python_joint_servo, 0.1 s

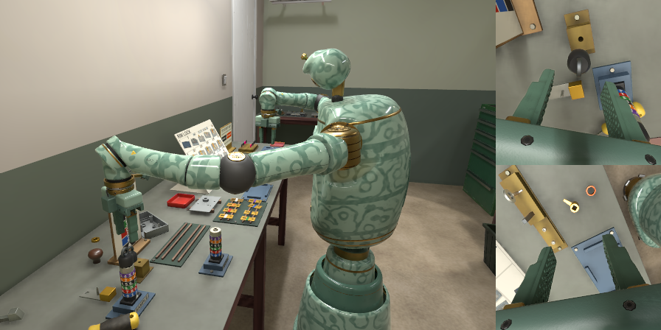R joints 135 82 -114 120 -121 118 -78, 395 -397 200, 0 0 -100, -97 26 0, 50. L joints 93 47 -72 50 119 -120 -73, 605 468 143, 0 -2 -100, -91 43 0, 50. Torso joints 266. Base. Camera 134 1109 558, 22 -93 -30, -97 -23 0
right.servo_j([2.357, 1.437, -1.997, 2.094, -2.117, 2.065, -1.356])
right.gripper.move(0.050)
left.servo_j([1.631, 0.823, -1.253, 0.881, 2.085, -2.087, -1.266])
left.gripper.move(0.050)
torso.move(0.266)
base.move(0.000, 0.000, 0.000)

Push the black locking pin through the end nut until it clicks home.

right.servo_j([2.357, 1.435, -1.997, 2.094, -2.116, 2.065, -1.354])
left.servo_j([1.606, 0.825, -1.248, 0.883, 2.061, -2.054, -1.288])
